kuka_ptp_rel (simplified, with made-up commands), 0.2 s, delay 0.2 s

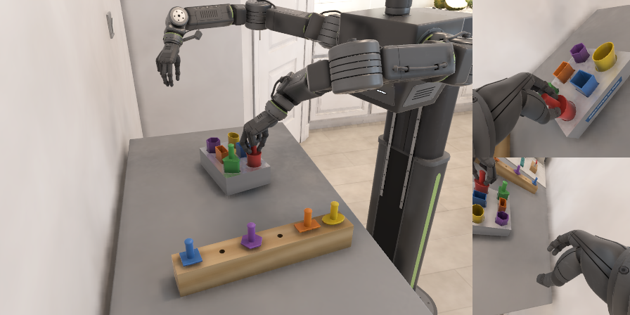R joints 113 71 -113 71 126 -67 -53, 542 -452 238, 0 0 -100, 70 72 0, 48, tips 13 9 105, 20 70 106, 5 70 105, -8 34 55, -18 33 50. L joints 98 6 -114 112 46 -70 106, 434 -96 112, 4 -3 -100, -96 28 -4, 15, tips 13 -27 103, 20 -53 106, 6 -54 105, -9 -35 47, -18 -35 43. Torso joints 772. Base. Camera 900 760 610, -38 -79 -47, -89 45 -4

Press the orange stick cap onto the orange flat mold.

R: PTP_REL {A1 0.09, A2 0.06, A3 0.01, A4 0.13, A5 -0.08, A6 -0.02, A7 0.10}
R: GRIP(48.3)
L: PTP_REL {A1 3.59, A2 1.18, A3 2.56, A4 1.55, A5 4.41, A6 -0.63, A7 -1.76}
L: GRIP(27.2)
L: SET_thumb({thumb_x 0.0, thumb_y -0.3, thumb_z 0.3})
L: SET_index({index_x 0.0, index_y 0.7, index_z 0.0})
L: SET_middle({middle_x 0.0, middle_y -0.1, middle_z 0.0})
L: SET_ring({ring_x 0.0, ring_y 1.1, ring_z 2.8})
L: SET_little({little_x -1.1, little_y -1.0, little_z 2.2})
